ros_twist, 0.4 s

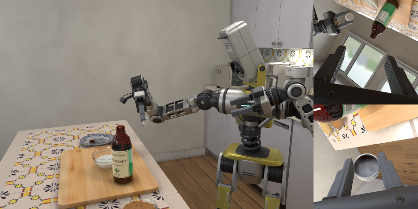R 369 -406 230, 55 44 -71, -65 -32 -69, 38. L 374 -13 325, 16 -93 -34, 90 28 -32, 62. Camera 1367 199 568, -86 -46 -22, -47 88 -2

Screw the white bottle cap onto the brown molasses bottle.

right_twist: {linear: {x: 0.037, y: 0.262, z: 0.040}, angular: {x: 1.00, y: 0.16, z: -0.05}}
right_gripper: {position: 0.028}
left_twist: {linear: {x: 0.061, y: -0.087, z: -0.046}, angular: {x: 0.15, y: 0.40, z: 0.10}}
left_gripper: {position: 0.062}
